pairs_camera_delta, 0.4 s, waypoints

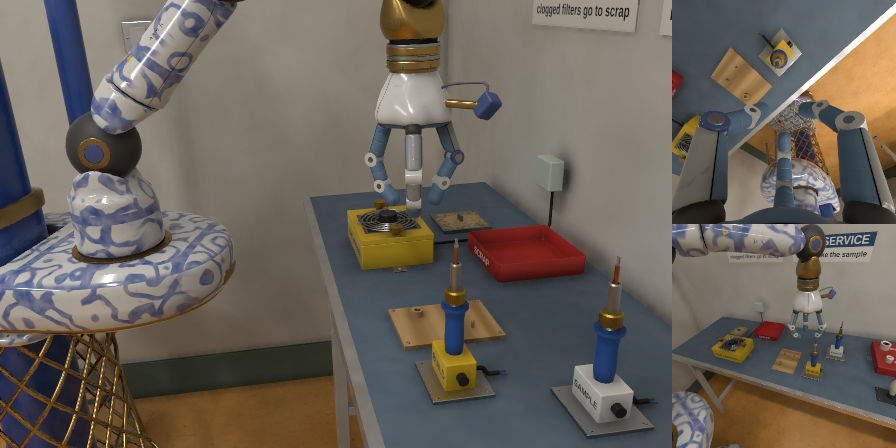R 93 -32 720, 5 94 35, -92 18 -35, 40, tips 0 -28 147, 24 13 146, -24 14 147. Base. Camera 474, -5 -93 -35

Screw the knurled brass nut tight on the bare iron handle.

position x=-16 y=-4 z=+7 rotation rx=-0.1 ry=-2.5 rz=-0.4 thumb thumb_x=+0 thumb_y=+0 thumb_z=+0 index index_x=+0 index_y=-1 index_z=+0 middle middle_x=+1 middle_y=+1 middle_z=+0 | base forward=+0 left=+0 turn_left=+0.0
